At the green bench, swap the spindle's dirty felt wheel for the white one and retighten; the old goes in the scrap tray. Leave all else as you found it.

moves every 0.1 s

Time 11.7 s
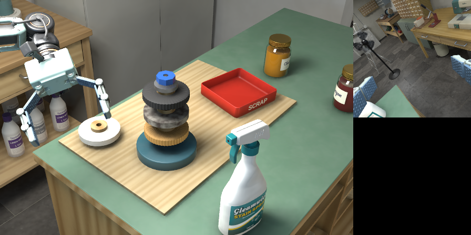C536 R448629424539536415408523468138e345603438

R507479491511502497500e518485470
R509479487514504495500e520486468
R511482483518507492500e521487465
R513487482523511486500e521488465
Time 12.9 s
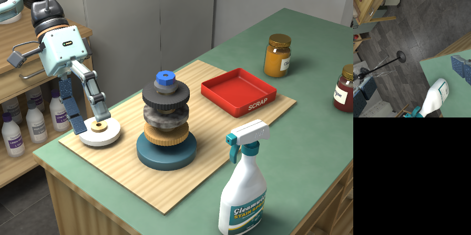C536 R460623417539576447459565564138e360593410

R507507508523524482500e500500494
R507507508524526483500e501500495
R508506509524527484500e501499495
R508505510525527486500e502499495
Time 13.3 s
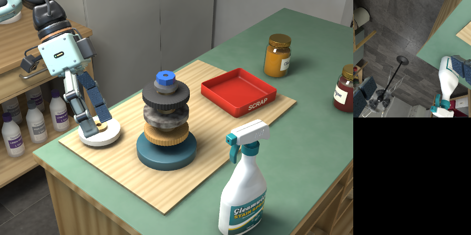C536 R463626420541582459500545589138e361593408

R508505510525528487500e502500495
R508505510525529488500e502500495
R507504510524528489500e501500495
R508503511524529490500e501500495
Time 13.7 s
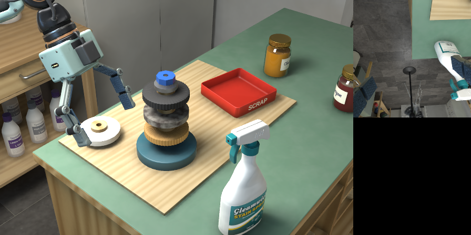C536 R467628426542587475550501586138e362593405

R508503511524528491500e502500496
R508503510523528493500e502500496
R508502510523528494500e503500496
R508501510523528495500e502500497
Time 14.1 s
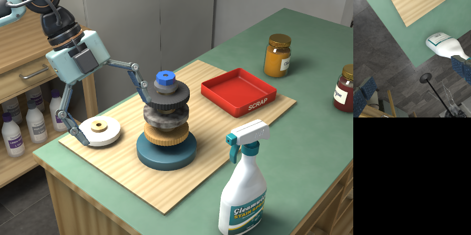C536 R470629430543589488580468551138e363593404

R508501511522527496500e502500497
R507501510521526497500e502500497
R506500510521525498500e502500498
R504498510519523499500e501500498
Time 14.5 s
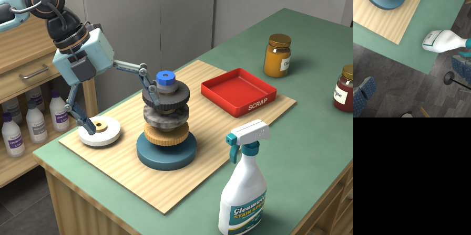C536 R473629435544590499590456503138e364593403

R502497511518522500500
R499496512517521501500
R497494512515519501500
R494493513514517502500
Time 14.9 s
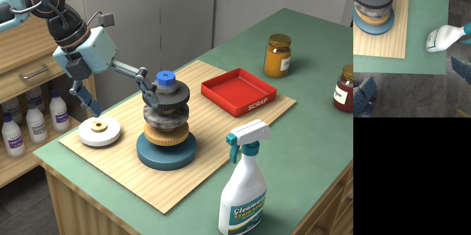C536 R473627440545589508584461463138e365593402

R492493513513515502500
R491492513512514503500
R490492513511512503500e499500496
R491493511509510503500e499500495
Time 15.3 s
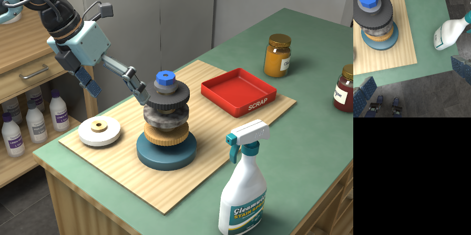C536 R469624446543589515575474439138e364593402

R491494510508509503500
R492494508506508503500
R492495507505506502500
R494497505504505502500
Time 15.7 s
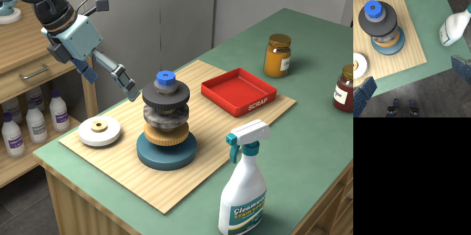C536 R465621450542589519568483428138e363593401

R496498503503503502500
R498498503502502501500
hold
hold
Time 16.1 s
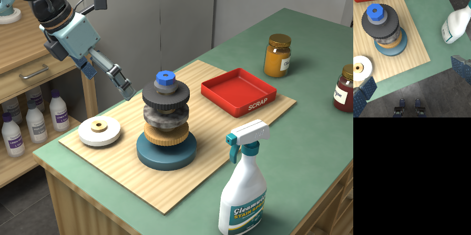C536 R464621451541589520565487425138e363593401

hold
hold
hold
B499502499
B499506497
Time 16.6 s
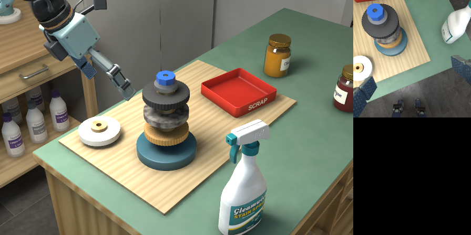C536 R464621451541589520565487425138e362593401

B498509495
B497511494
B496513493
B496516492
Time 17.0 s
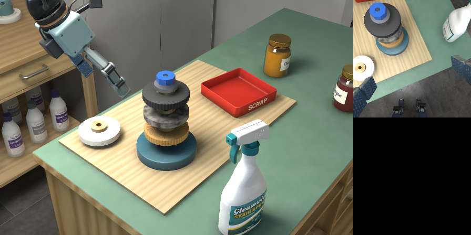C536 R461620453541589519564487424138e359593405

B496519491
B495521489
B494523488
B494525487
